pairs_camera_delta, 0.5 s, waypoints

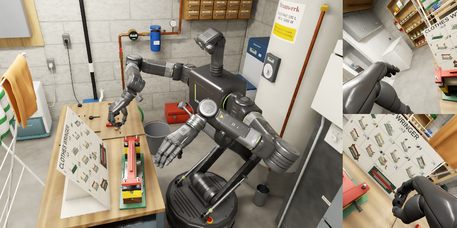R -264 48 1243, -3 84 54, -90 22 -39, 19, tips 15 28 124, 24 62 125, 6 62 125, -10 43 56, -22 42 51. L -9 159 882, -29 91 30, 69 -3 73, 96, tips 15 12 123, 21 -106 124, 4 -106 125, -13 -107 122, -28 -104 102. Base. Camera 881, 3 -84 -54

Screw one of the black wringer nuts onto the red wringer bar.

R: position x=+37 y=+21 z=-72 rotation rx=-0.1 ry=-9.4 rz=-6.0 grip=-15 thumb thumb_x=+1 thumb_y=+15 thumb_z=-4 index index_x=-1 index_y=-8 index_z=-2 middle middle_x=+0 middle_y=-8 middle_z=-3 ring ring_x=+0 ring_y=+0 ring_z=+0 little little_x=+0 little_y=+0 little_z=+1 | L: position x=+0 y=+1 z=+0
